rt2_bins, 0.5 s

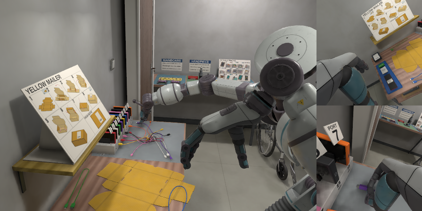R 823 -751 18, 26 12 -96, -15 -98 -16, 0, tips 25 49 134, 28 65 136, 9 54 87. L 458 449 479, 0 0 -100, -100 0 0, 119, tips 21 14 152, 30 -130 154, 6 -130 154. Base. Camera 566 998 825, 7 -94 -35, -100 -8 2

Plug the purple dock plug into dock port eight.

0 124 124 116 113 147 97 254 129 136 122 130 121 122 128 128 124 128 128 128 128 128 128 0 128 128 128 128 128 128 128 128 128 128 128 128
